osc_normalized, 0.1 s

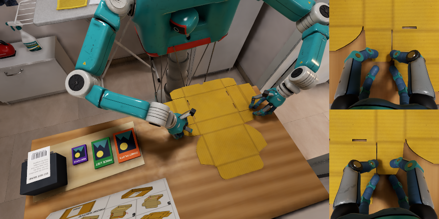R 446 -147 19, 3 50 -86, 68 -64 -35, 33, tips 0 -23 123, 24 0 123, 0 23 123, -22 0 123. L 466 194 20, -2 -50 -87, -75 -57 34, 34, tips 0 24 123, 24 0 123, 0 -24 123, -23 0 123. Base. Camera 697 -315 708, -46 15 -87, 32 95 -1

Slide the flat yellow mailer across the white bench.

[0.000, 0.000, 0.000, 0.000, 0.000, 0.000, 0.44, 0.000, 0.000, 0.000, 0.000, 0.000, 0.000, 0.000, 0.000, 0.000, 0.000, 0.000, 0.000, 0.000, 0.000, 0.000, 0.000, 0.000, 0.000, 0.36, 0.000, 0.000, 0.000, 0.000, 0.000, 0.000, 0.000, 0.000, 0.000, 0.000, 0.000, 0.000, 0.000, 0.000, 0.000]
